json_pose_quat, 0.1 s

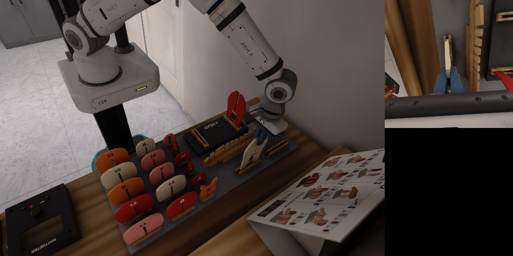R 607 336 939, 0 0 -100, -100 1 0, 5. Base. Camera 853 -107 1495, -55 38 -74, 55 84 3
{"arm": {"position": [0.607, 0.336, 0.939], "rotation": [0.001, 0.704, -0.710, 0.000], "gripper": 0.005}, "base": [0.000, 0.000, 0.000]}

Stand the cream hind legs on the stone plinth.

{"arm": {"position": [0.607, 0.336, 0.975], "rotation": [0.002, 0.709, -0.706, 0.000], "gripper": 0.000}}
